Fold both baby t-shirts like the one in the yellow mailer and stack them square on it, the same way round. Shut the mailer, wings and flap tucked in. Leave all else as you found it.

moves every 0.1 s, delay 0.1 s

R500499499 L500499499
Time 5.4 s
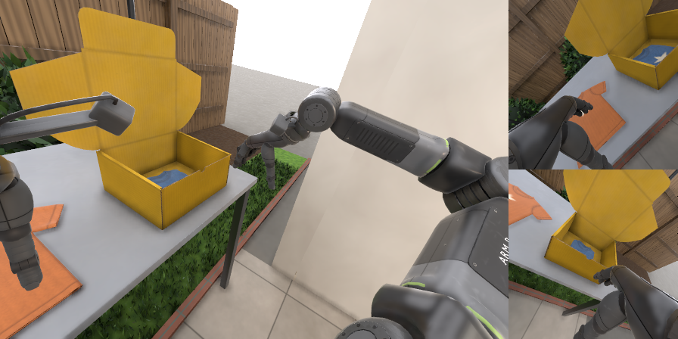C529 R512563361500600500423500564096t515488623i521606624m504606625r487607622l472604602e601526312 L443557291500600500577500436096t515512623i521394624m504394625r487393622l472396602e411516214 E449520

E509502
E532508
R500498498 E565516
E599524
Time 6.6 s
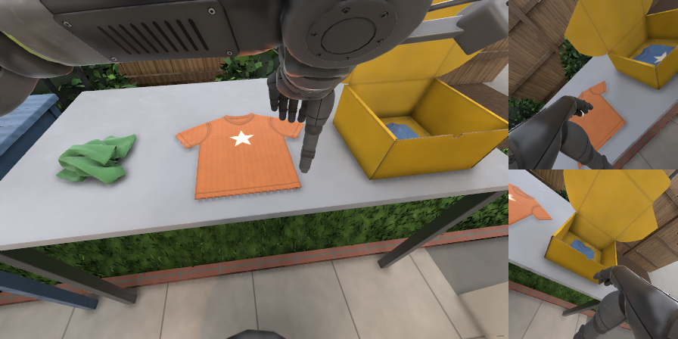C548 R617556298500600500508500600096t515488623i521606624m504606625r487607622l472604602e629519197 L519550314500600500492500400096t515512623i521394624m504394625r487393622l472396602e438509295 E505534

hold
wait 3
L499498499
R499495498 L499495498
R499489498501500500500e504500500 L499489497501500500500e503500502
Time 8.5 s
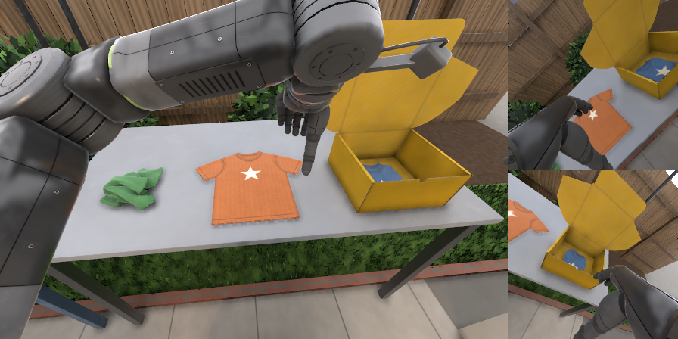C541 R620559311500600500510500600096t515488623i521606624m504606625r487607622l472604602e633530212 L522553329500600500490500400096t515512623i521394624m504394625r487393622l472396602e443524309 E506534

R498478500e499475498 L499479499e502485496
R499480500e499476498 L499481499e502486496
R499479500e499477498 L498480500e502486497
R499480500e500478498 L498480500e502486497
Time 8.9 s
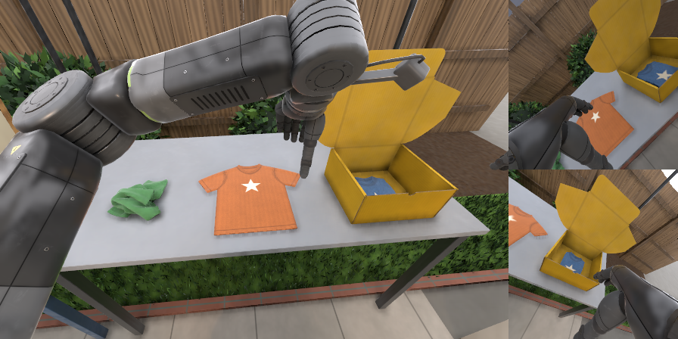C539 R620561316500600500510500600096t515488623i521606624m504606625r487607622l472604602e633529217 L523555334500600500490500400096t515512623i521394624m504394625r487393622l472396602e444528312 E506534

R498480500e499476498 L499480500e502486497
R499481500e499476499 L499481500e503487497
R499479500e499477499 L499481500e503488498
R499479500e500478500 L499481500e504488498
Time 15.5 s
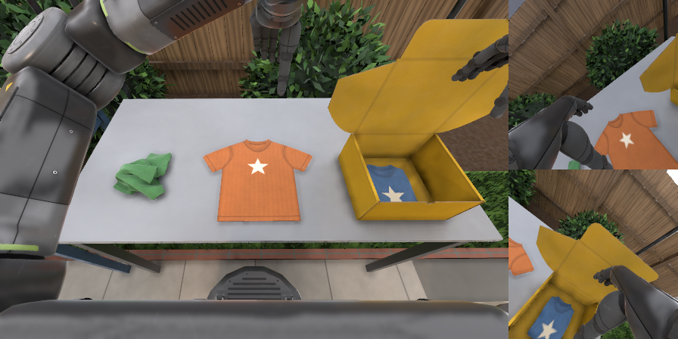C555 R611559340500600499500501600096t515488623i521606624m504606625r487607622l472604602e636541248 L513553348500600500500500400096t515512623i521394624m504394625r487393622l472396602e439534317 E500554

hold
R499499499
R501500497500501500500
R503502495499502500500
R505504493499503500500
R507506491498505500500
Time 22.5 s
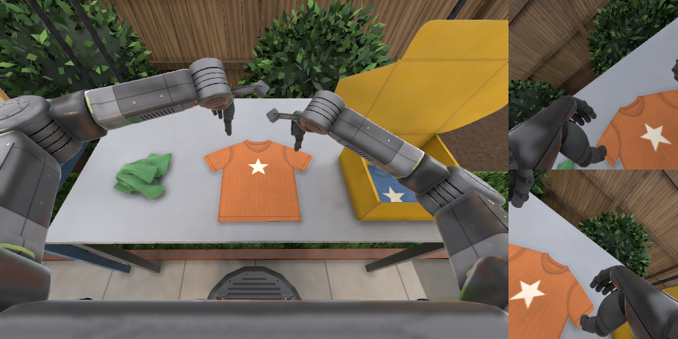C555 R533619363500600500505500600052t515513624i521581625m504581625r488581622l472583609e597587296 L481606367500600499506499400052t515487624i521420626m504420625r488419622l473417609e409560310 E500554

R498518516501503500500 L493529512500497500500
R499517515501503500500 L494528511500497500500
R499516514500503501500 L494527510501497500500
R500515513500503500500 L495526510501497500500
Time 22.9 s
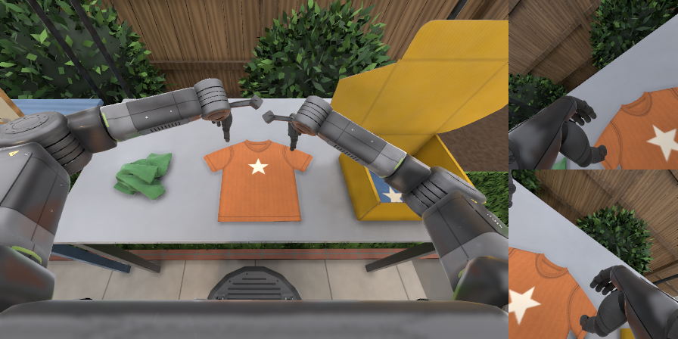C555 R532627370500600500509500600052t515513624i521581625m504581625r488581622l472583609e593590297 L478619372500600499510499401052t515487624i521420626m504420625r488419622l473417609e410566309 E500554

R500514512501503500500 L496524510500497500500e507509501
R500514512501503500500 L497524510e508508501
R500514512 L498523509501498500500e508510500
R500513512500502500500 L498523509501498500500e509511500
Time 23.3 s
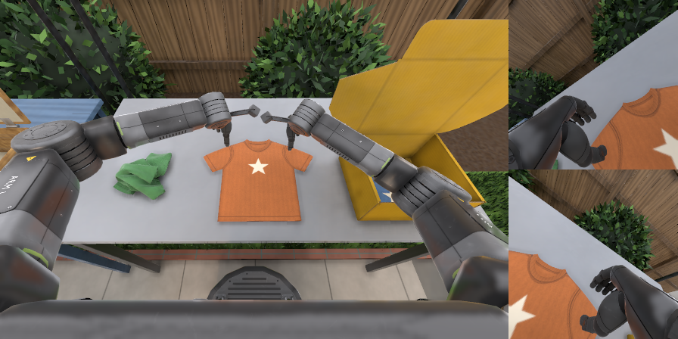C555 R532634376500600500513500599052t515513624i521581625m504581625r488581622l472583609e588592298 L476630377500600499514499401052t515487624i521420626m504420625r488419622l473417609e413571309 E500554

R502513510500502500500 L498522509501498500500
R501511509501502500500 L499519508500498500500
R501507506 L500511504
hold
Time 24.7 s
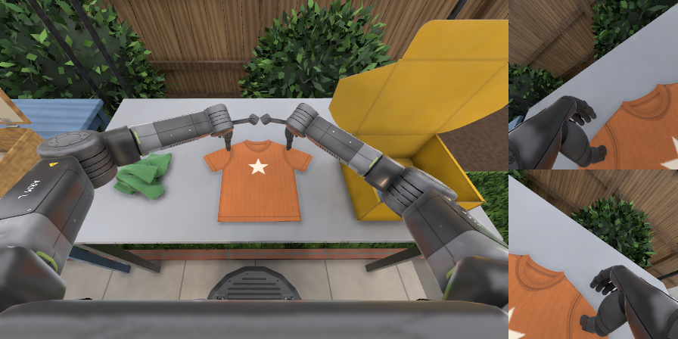C555 R533640382500600501516499599052t515513624i521581625m504581625r488581622l472583609e584593299 L475641381500600500517500402052t515487624i521420626m504420625r488419622l473417609e417576309 E500554

R501515499t500505500i500495500m500495500r500495500l500494500 L500515498t500495500i500505500m500505500r500505500l500505500
R501519498i500495500m500495500r500495500 L500518498i500505500m500505500r500505500l500505500
R501516498t500501500i500499500m500499500r500496500 L500516499t500499500i500501500m500501500r500504500l500504500
R501513498t501508499i500496499m500498499 L500513498t500492499i500505499m500502499l500502500
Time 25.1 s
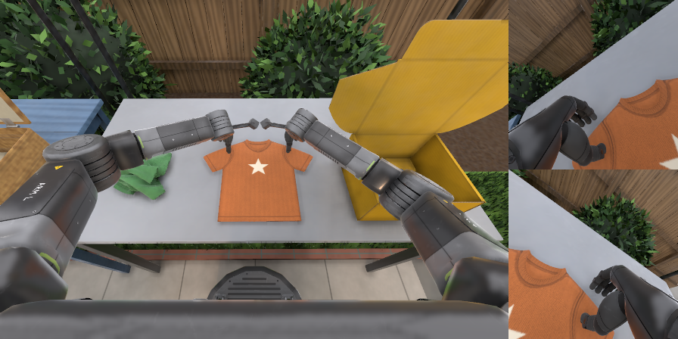C555 R533646382500600500516500599044t515517624i521576625m504577625r488577622l472578609e584595298 L475646381500600499517500402044t515483624i521424626m504424625r488423622l472422609e418578308 E500554

R501510499t500501500i500498500m500498500e499501500 L500510498t500499500i500502500m500502500
R500506499t500505500i500496500m500498500 L500507499t500496500i500504500m500502500
R500505499t501512498i500493499m500495499 L500506499t501489498i500506499m500504499
R500504499t500499500i500501500m500499500 L500503499t500501500i500499500m499500500
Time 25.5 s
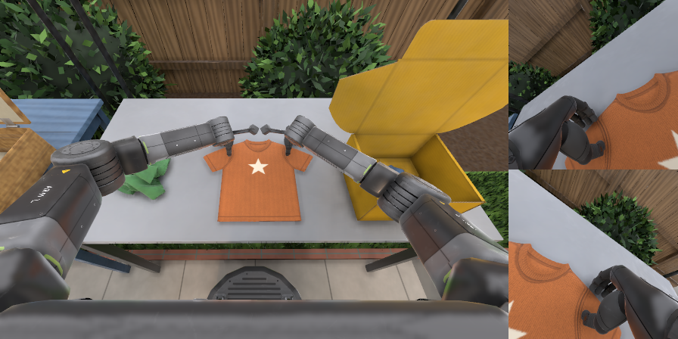C555 R533651381500600501516499599038t515521624i521574625m504574625r488575622l472577609e583596298 L475651381500600499517500402038t515479624i521427625m504426625r488425622l472423609e420581308 E500554

R500503499m500501500 L500503499m500499500
R500501499i500504501m500502501 Lm500498501
R500501499 L500501499
Rt500498501 Lt500503501
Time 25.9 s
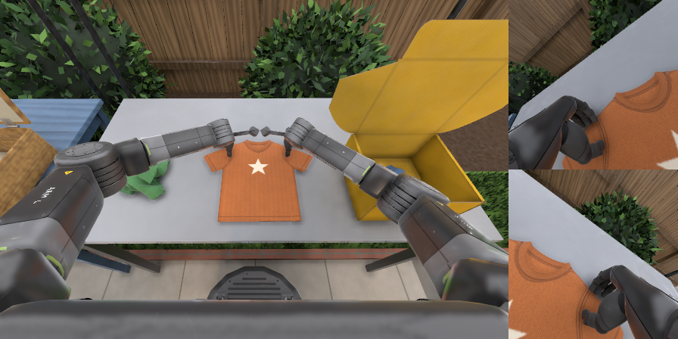C555 R534652381500600501516499599038t515521624i521574625m504574625r488575622l472577609e583596297 L475652381500600500517500402036t515478624i521428625m504426625r488425622l472423609e420582308 E500554

Rt500498501 Li500498500
Lt500503501
Li500497500
R500500499t500497501
Rt500497500 Lt500504500
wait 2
Rt500504500i500494500m500495500r500495500l500495500 Lt500497500i500504500m500505500r500505500l500505500
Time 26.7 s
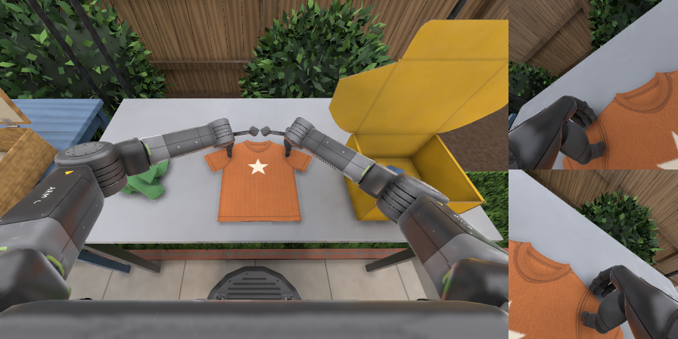C555 R533652382500600500516500599039t515519624i521574626m504574625r488575622l472577609e583596298 L475652381500600500517500402039t515480624i521425625m504426625r488425622l472423609e420582308 E500554

hold
Rt500505500i500494500m500495500r500495500l500495500 Lt500496500i500504500m500505500r500505500l500505500
Rt500505500i500494500m500495500r500495500l500495500 Lt500496500i500504500m500505500r500505500l500505500
Ri500494500m500495500r500495500l500495500 L499501499t500496500i500504500m500505500r500505500l500505500
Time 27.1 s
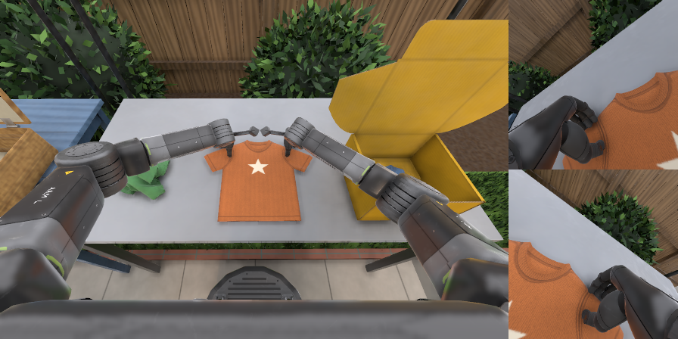C555 R533652381500600500516500599030t515523624i521568626m504569625r488570622l472572609e583596298 L475652381500600500517500402032t515478624i521429625m504432625r488430622l472429609e420582308 E500554

Rt500504500i500494500m500495500r500495500l500495500 Li500504500m500505500r500505500l500505500
Rt500505500i500494500m500495500r500495500l500495500 Lt500496500i500504500m500505500r500505500l500505500
Rt500505500i500494500m500495500r500495500l500495500 Lt500496500i500504500m500505500r500505500l500505500
Rt500505500i500494500m500494500r500495500l500495500 Lt500495500i500504500m500505500r500505500l500505500
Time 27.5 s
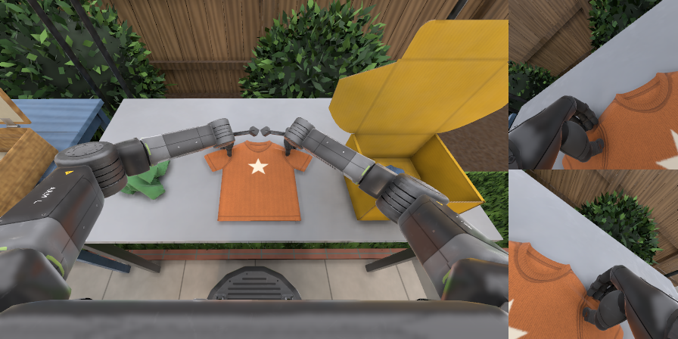C555 R533652382500600500516500599019t515527625i521560626m504563626r488564622l472565609e583596298 L475652381500600500517500402024t515475624i521434625m504438625r488437622l472435609e420582308 E500554

Rt500506500i500493500m500494500r500495500l500495500 Lt500495500i500504500m500505500r500505500l500505500
Rt500506500i500493500m500494500r500495500l500495500 L499501499t500495500i500504500m500505500r500505500l500505500
Rt500506500i500493499m500494500r500495500l500495500 Lt500495500i500504500m500505500r500505500l500505500
Rt500506500i500493498m500494500r500494500l501495500 Lt500495500i500504500m500505500r500505500l501505500
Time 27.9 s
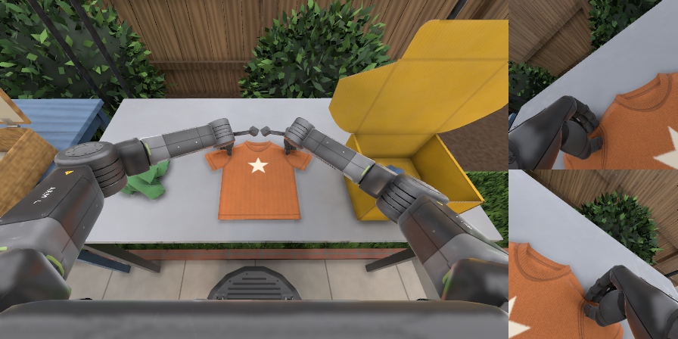C555 R533652382500600500516500599007t515532625i521553626m504556626r488557622l472559609e583596298 L475652381500600500517500402014t515470624i521439625m504444625r488443622l472441609e420582308 E500554

Rt500507499m500494499r500494500l501495500 Lt500494500i500504500m500505500r500505500l501505500
Rt500508499m500494499r500494500l500495500 Lt500494500i500504500m500505500r500506500l500505500
Rt500508498m500498499r500494500l500494500 Lt500494500i500504500m500505500r500506500l500505500
Rt502520493i499490496m500495497 Lt500493499i500504500m500505499r500505500l500504500
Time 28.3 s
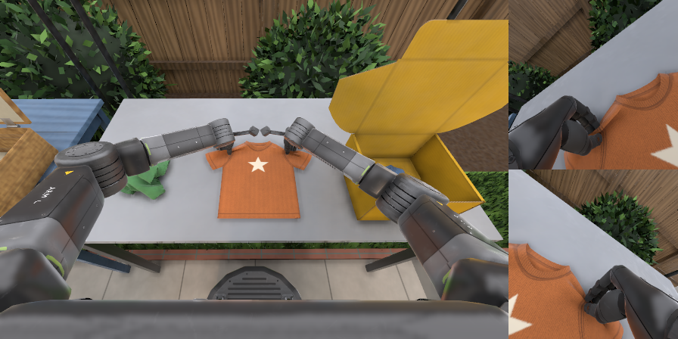C555 R533652382500600501516500599000t515535625i521550625m504550626r488550622l472553609e583596298 L475652381500600500517500402004t515465625i521444625m504449626r488449622l472447609e420582308 E500554

Rt503532486i498483493m501491495 Lt500493499i500505500m500504499
Rt504535483i497481491m501490494 Lt500497499i500505500
Rm501490495 Li500506499l500501500
Lt500495499m500502499
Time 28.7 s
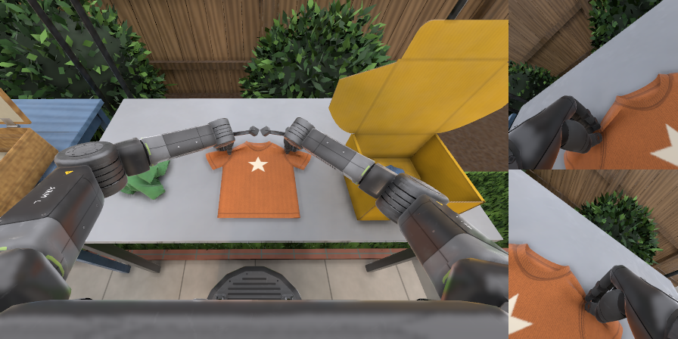C555 R533652382500600501516499599000t515537625i521549625m504550625r488547622l472549609e582596298 L475652381500600500517500402001t515465625i521447626m504451626r488453622l472451609e420582308 E500554

Ri497481491 Lt501484495i500507497m501504498
Rm501490495 Lt503472489i499512494m501507496
Lt505463482i498518491m501510494
Lt504464483
hold
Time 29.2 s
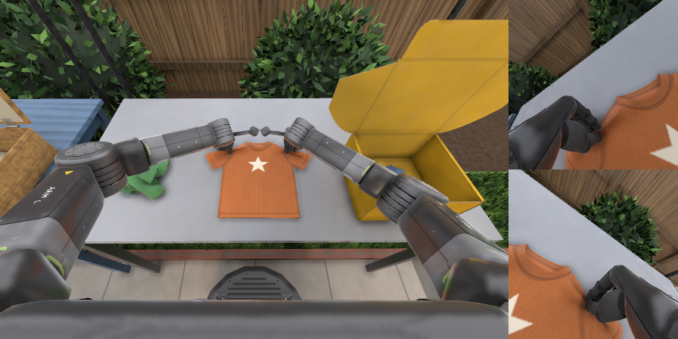C555 R533652382500600501516499599000t515537625i522549625m504550626r488547622l472549609e583596298 L475652381500600500517500402000t515463625i522448626m503451626r488453622l472451609e420582308 E500554

hold
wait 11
R500497499 L499497499
R500492499 L498493499e497494502
R500488499 L498489499
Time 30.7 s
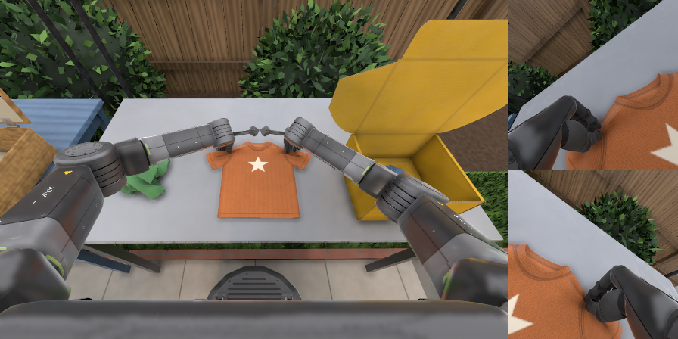C555 R533652381500600500516500599000t514538624i522549625m504550626r488547622l472549609e583596298 L475652381500600500517500402000t515462625i522447626m502452625r488453622l472451609e420582308 E500554

R499485499 L498485499
R499485499 L499484499
R499485499t505533484 L499485499
R499487499 L498487499
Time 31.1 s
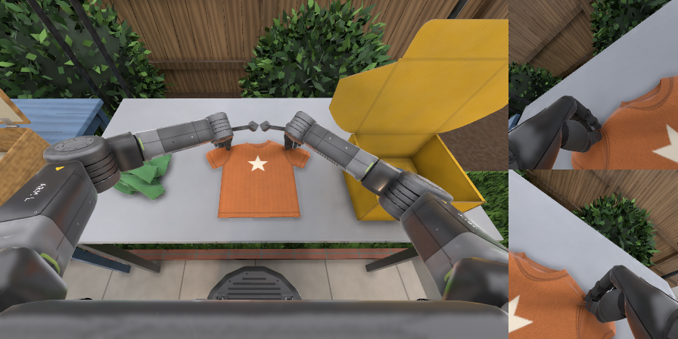C555 R533646381500600501516499599000t514538624i522548625m504550626r488547622l472549609e584595298 L475646380500600500517500402000t515462625i522447626m502452625r488453622l472451609e418579308 E500554

R499489499 L498490499
R499493500 L499493499
hold
hold
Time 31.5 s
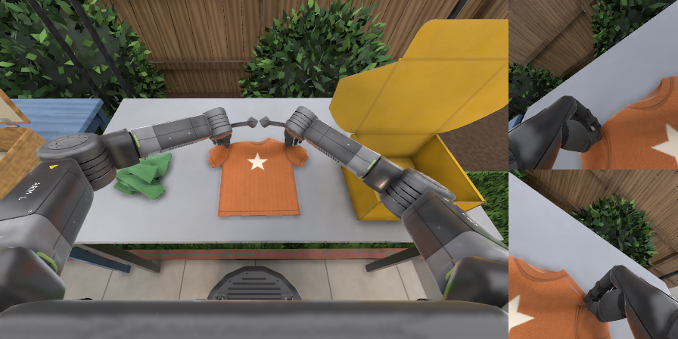C555 R533643381500600501516499599000t514539624i522548625m504550626r488547622l472549609e584594299 L474643380500600500517500402000t515462625i522447626m502452625r488453622l472451609e417577308 E500554

hold
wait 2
R498491498 L498491499501500500500
R496483498501500500500 L496483499
R495478498502499500500 L494478499502501500500
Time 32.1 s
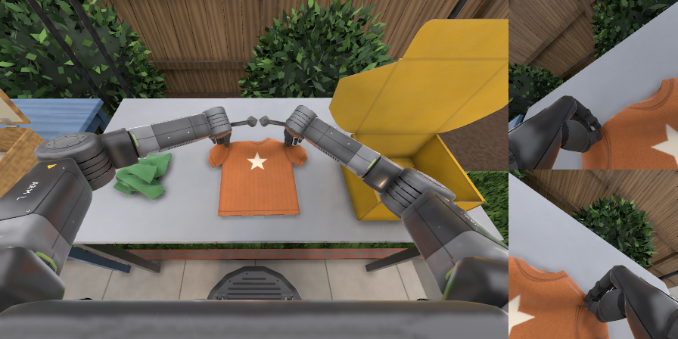C555 R532641381500600501516499599000t514539624i522548625m504550626r488547622l472549609e584593299 L473641380500600500517500402000t515462625i522447626m502452625r488453622l472451609e416576308 E500554

R495479498502499500500e502492504 L493480498502501500500e490489499
R494478498502499500500e501491505 L493479498502501500500e490488500
R494478499502499499500 L494478499502501500500
R494477499 L494477499
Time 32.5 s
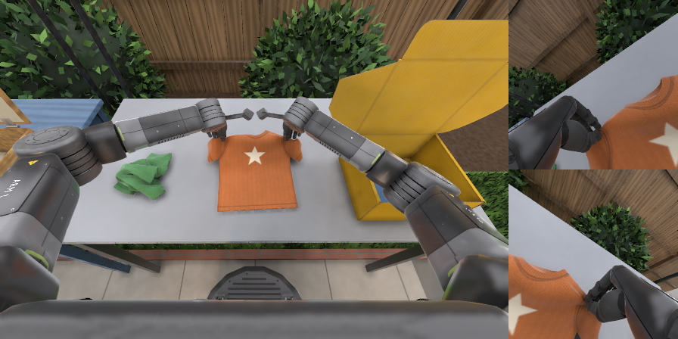C555 R530632381500600504515496599000t514539624i522548625m504550626r488547622l472549609e585591301 L471632380500600503516503401000t515462625i522447626m502452625r488453622l472451609e412572308 E500554

R494475499501499500500 L493475499502501501500
R493474499502498500500 L492474499502502501500
R492474499502498499500 L492473500502502500500
R492472500503499499500 L491472501502501500500
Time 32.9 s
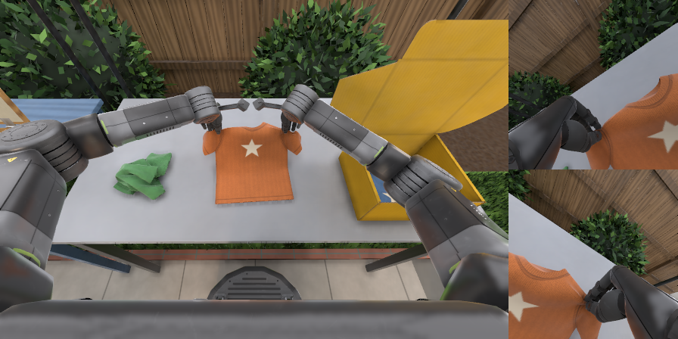C555 R527622381501600506513494599000t514539624i522548625m504550626r488547622l472549609e584588303 L468622380499600506514506401000t515462625i522447626m502452625r488453622l472451609e407568307 E500554

R492471500503499500500 L492472500502501501500e491485498
R492471501503499500500 L491471501503502501500e489484497
R491469502504498500500 L491469501504502500500
R490469502504498499500e495486509 L489469502504501500500
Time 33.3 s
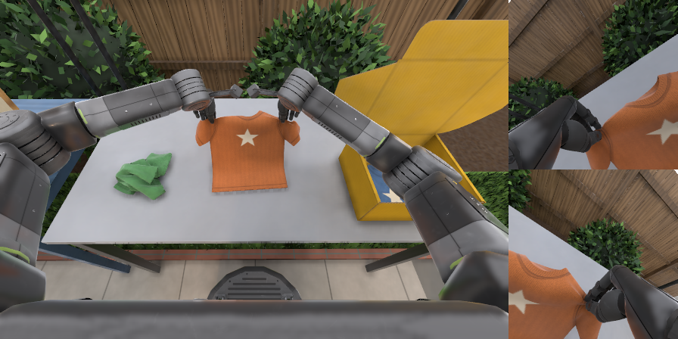C555 R523610382501599510511490599000t514539624i522548625m504550626r488547622l472549609e583584305 L464611381499599510512510401000t516462625i522447626m502452625r488453622l472451609e403562306 E500554

R489467504505498499500e494484509 L490467504505501501500
R489468505505499500500 L490468506505502501500
R491468507505499500500 L490468507505502501500
R491469508505499500500 L490469508505501500500
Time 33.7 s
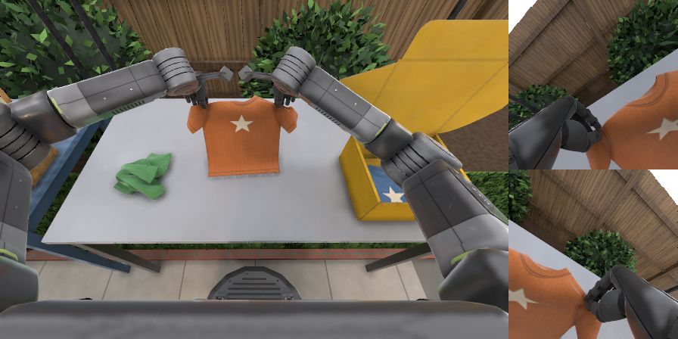C555 R519597384501598517509483598000t514539624i522548625m504550626r488547622l472549609e580578309 L460598384498599517510517402000t516462625i522447626m502452625r488453622l472451609e399557304 E500554

R491470509505499499500 L491470509505501500500
R492474508505498499500 L491473509505501501500
R493476508505498500500 L492475509505501501500e496489498
R495477510505499500500 L494478510505501501500
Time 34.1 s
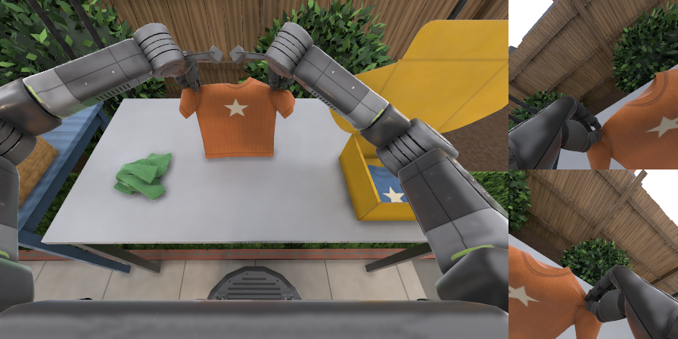C555 R515586388502597524506476597000t514539624i522548625m504550626r488547622l472549609e576573312 L456586388498597524508524403000t516462625i522447626m502452625r488453622l472451609e397553303 E500554

R496479511506499500500 L495480511505501500500
R496481513506499500500e494488504 L497481513505502500500
R497484515506499500500 L497483515506501500500
R498484516505499500500 L498484516506501501500
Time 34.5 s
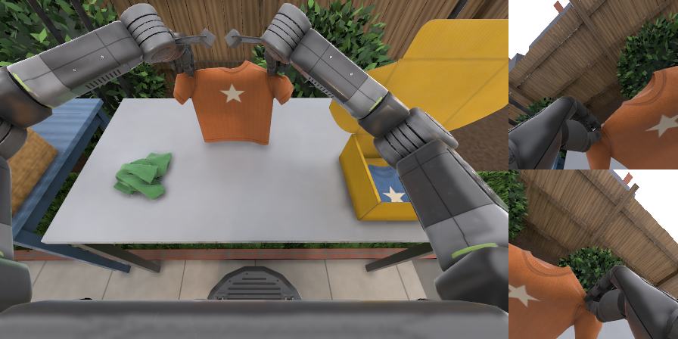C555 R513577394501595532505468595000t514539624i522548625m504550626r488547622l472549609e573568314 L454578394499595531506531405000t516461625i522447626m502452625r488453622l472451609e397550303 E500554

R499487517505499500500 L498486517505501501500
R499486517505499500500 L499487518505501500500
R500487518505499500500 L500488518505501500500
R500489518505499500500 L500489517505501500500
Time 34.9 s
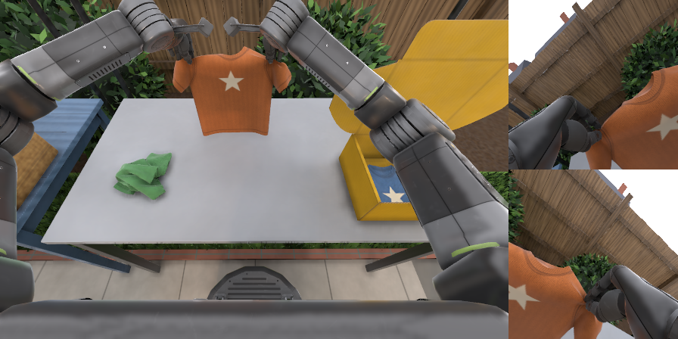C555 R512572402501593538504462592000t514539624i522548625m504550626r488547622l472549609e570565315 L453573402499593538504538407000t516461625i522447626m502452625r488453622l472451609e399549304 E500554

R501490516505499500500 L499489516504501500500
R501493509 L500493510503500500500
hold
hold
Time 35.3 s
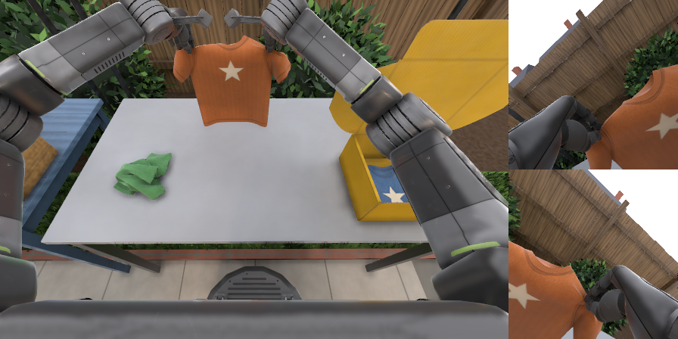C555 R512569408501591542503458591000t514539624i522548625m504550626r488547622l472549609e568562316 L453569408499591542504542409000t516461625i522447626m502452625r488453622l472451609e402548306 E500554

hold
hold
hold
R502499499 L501499498
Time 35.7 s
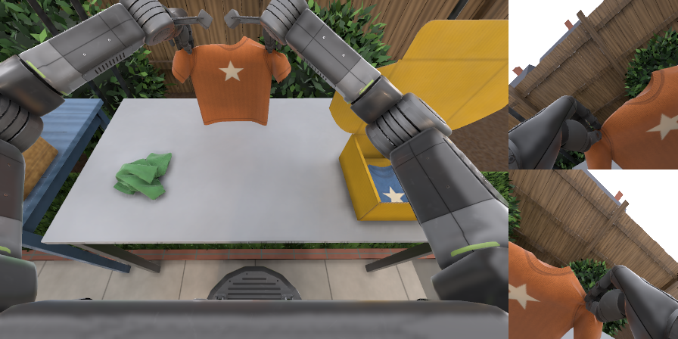C555 R511569408501591542503457590000t514539624i522548625m504550626r488547622l472549609e568562316 L453569408499591542504542409000t516461625i522447626m502452625r488453622l472451609e402548306 E500554

hold
hold
hold
hold
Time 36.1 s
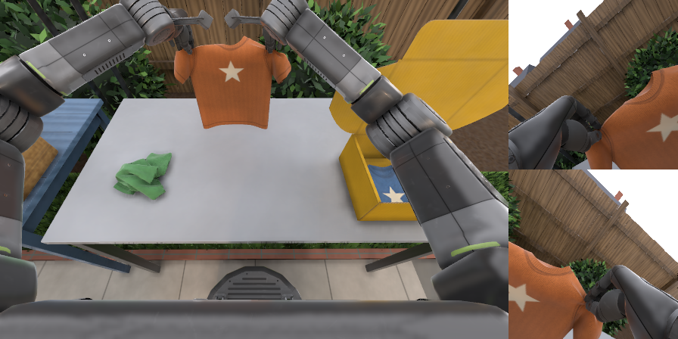C555 R512569408501591542503458590000t514539624i522548625m504550626r488547622l472549609e568562316 L453569408499591542504542409000t516461625i522447626m502452625r488453622l472451609e402549306 E500554

hold
hold
hold
hold
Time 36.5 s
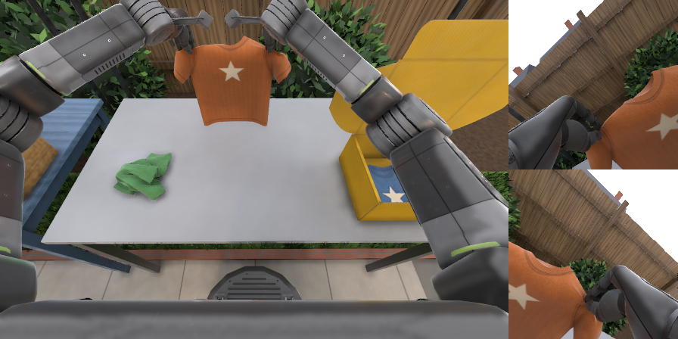C555 R512569408501591542503458591000t514539624i522548625m504550626r488547622l472549609e568563316 L453569408499591542504542409000t516461625i522447626m502452625r488453622l472451609e402549306 E500554

hold
hold
hold
hold
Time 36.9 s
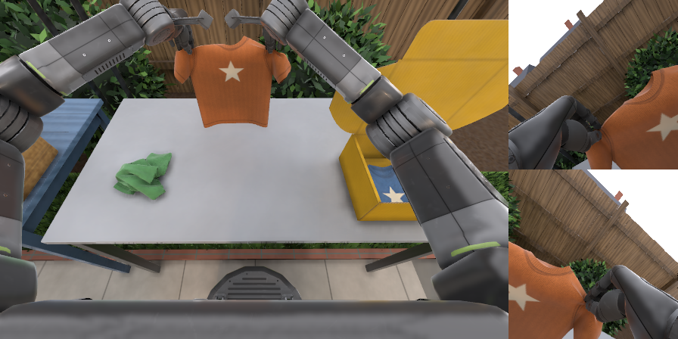C555 R512569408501591542503458591000t514539624i522548625m504550626r488547622l472549609e568562316 L453569408499591542504542409000t516461625i522447626m502452625r488453622l472451609e402549306 E500554

hold
hold
hold
hold
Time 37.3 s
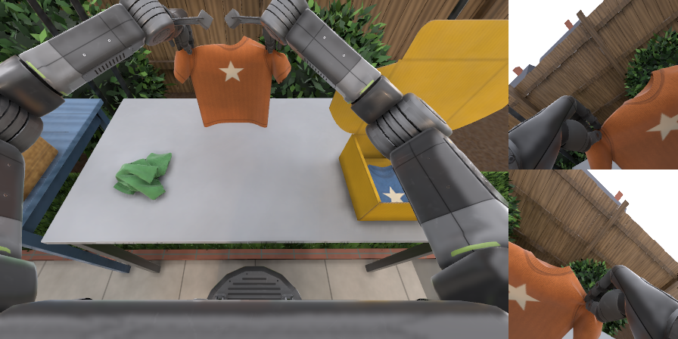C555 R512569408501591542503458591000t514539624i522548625m504550626r488547622l472549609e568562316 L453569408499591542504542409000t516461625i522447626m502452625r488453622l472451609e402549306 E500554

hold
hold
hold
hold
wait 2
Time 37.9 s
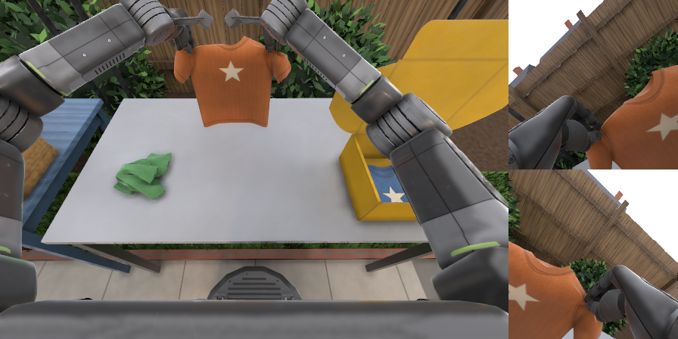C555 R512569408501591542503458591000t514539624i522548625m504550626r488547622l472549609e568562316 L453569408499591542504542409000t516461625i522447626m502452625r488453622l472451609e402549306 E500554

R502505493 L501505493
R502512487 L501512487
R502516484 L501515484
R501515484 L501514485e491504494
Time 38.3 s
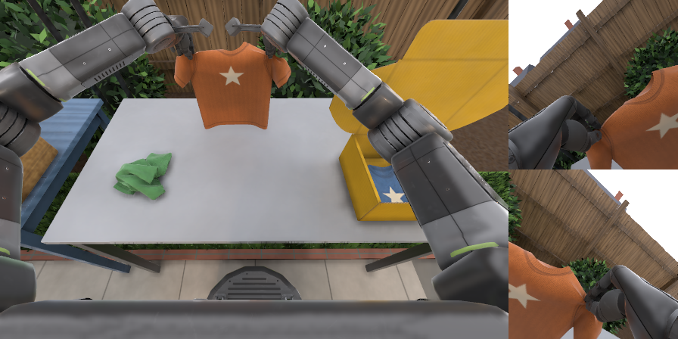C555 R512572406501591542503458590000t514539624i522548625m504550626r488547622l472549609e569565315 L453572406499591542504542409000t516461625i522446626m502452625r488453622l472451609e400550305 E500554

R501515485e508509496 L501515485e491504495
R501516485 L501515484
R501516484 L501516483
R501518482500500500500 L500517483500501501500
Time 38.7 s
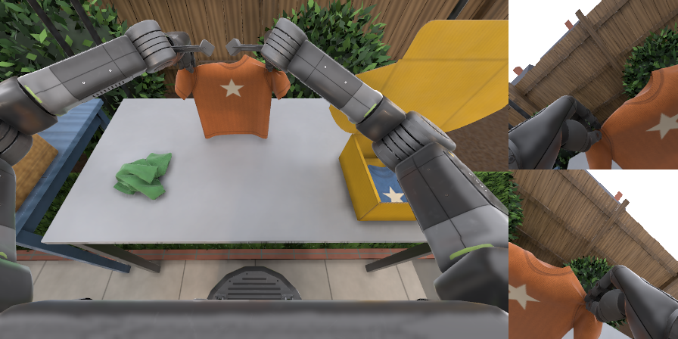C555 R512578400501590543503457590000t514539624i522548625m504550626r488547622l472549609e573570314 L453579400499591542504542410000t516461625i522446626m502452625r488453622l472451609e396553302 E500554

R501517482501500500500 L500518482501501501500
R501518482501499500500 L501518482501501500500
R502519481501499500500 L501519481501501500500
R501520481501499500500 L501519480501501500500
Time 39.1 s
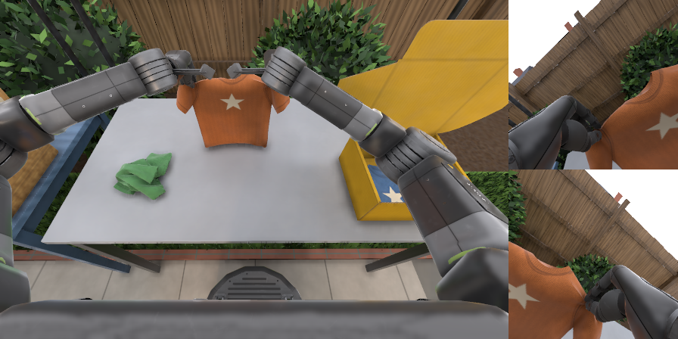C555 R512588392500590544502456590000t514539624i522548625m504550626r488547622l472549609e577576311 L453588392499590544503544410000t516461625i522446626m502452625r488453622l472451609e392557299 E500554

R501521480501499500500e510513491 L501521480
R501522479501499500500e510513490 L501522479501501500500
R501522478502499500500e509514490 L500522478502501500500
R501523478 L500522477
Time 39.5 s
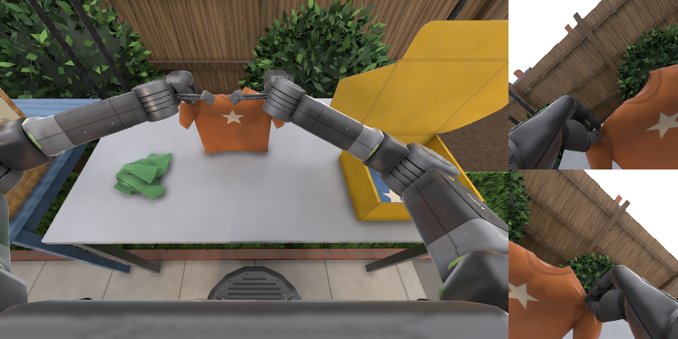C555 R512597384500589546501454589000t514539624i522548625m504550626r488547622l472549609e582583307 L453598383500589545501545411000t516461625i522446626m502452625r488453622l472451609e388562295 E500554

R501523477501499500500 L501523477501501500500
R501523476501499500500 L501523477501501500500e494509490
R501524476502500500500 L501523476502500500500
R501524475502500500500 L501524475503500501500
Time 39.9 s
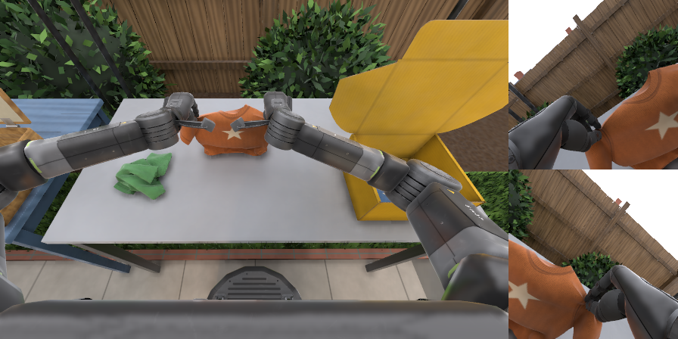C555 R512606376499588547500453588000t514539624i522548625m504550626r488547622l472549609e585589302 L453606375500588547501547412000t516461625i522446626m502452625r488453622l472451609e385567290 E500554

R501524475502500500500 L501524474
R501524475503500500500 L500524474502500500500
R501524475503500500500e505514486 L501524475503500500500
R501524475503500500500e505512486 L501524475503500500500
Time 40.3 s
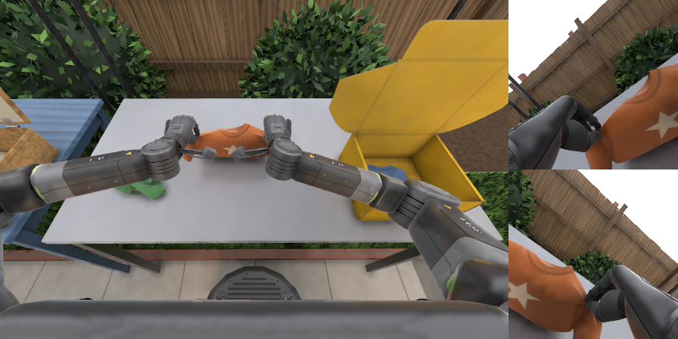C555 R512618365499586551500449586000t514539624i522548625m504550626r488547622l472549609e588597295 L453618364500586550500550414000t516461625i522446626m502452625r488453622l472451609e383573284 E500554

R501524475e504513485 L500523475502500500500
R501523474502500500500e503514484 L501522474502500500500
R501521475503500500500e503513485 L501521475503500500500
R501521475503500500500 L501521475503500500500
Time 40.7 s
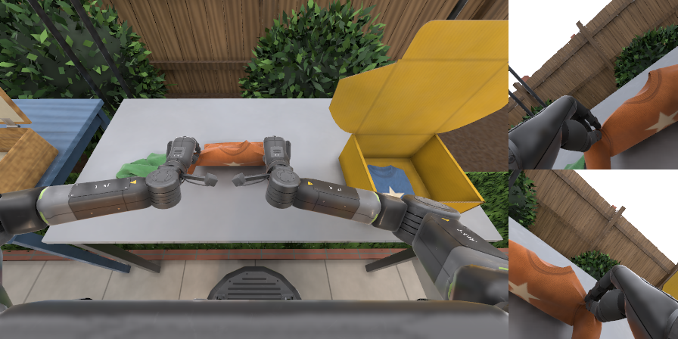C555 R512628354499584554500446584000t514539624i522548625m504550626r488547622l472549609e590602289 L453628354500585553501553415000t516461625i522446626m502452625r488453622l472451609e382579279 E500554

R501520476502500500500 L500520475502500500500
R501519476502500500500 L500519476502500501500e500509491
R501517476503500500500 L501517476503500500500e500508492
R500517476503500500500 L501516477503500500500
